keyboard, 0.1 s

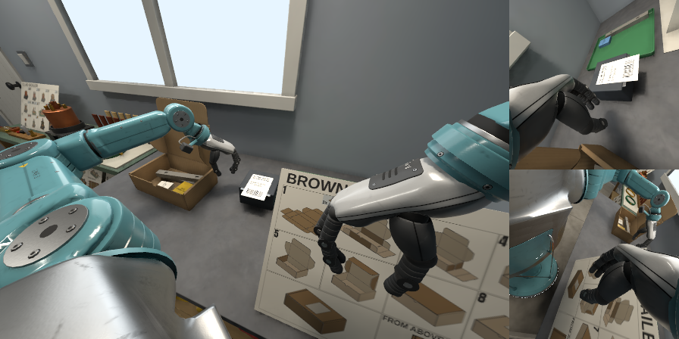R 126 210 92, 12 96 -26, -78 26 58, 40, tips 15 20 125, 21 74 126, 4 75 125. L -98 342 472, 0 100 -1, -91 0 -41, 31, tips 15 -23 124, 21 -70 125, 4 -70 125. Base. Head 51 35. Camera 1247, 0 58 82, 100 0 0

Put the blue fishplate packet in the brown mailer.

L> d23 w9
